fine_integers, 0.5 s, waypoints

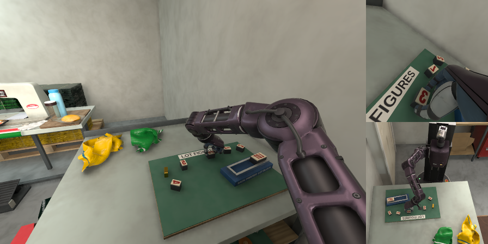R 619 -227 38, 17 3 -99, 17 -99 0, 18, tips 12 18 105, 12 60 106, 6 37 63, -8 34 55, -18 33 50. Base. Camera 142 -18 406, 90 -16 -40, -18 -98 0
61940,-22650,3839,-30999,-2662,-2671,1779,1239,1798,10474,1241,5978,10592,556,3695,6252,-815,3362,5518,-1795,3285,4973,0,0,0

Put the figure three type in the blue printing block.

61950,-22595,6574,-31019,-2688,-2794,137,1344,3366,10045,1458,4391,10138,561,3704,5710,-814,3363,5168,-1686,3288,4628,44,33,-3
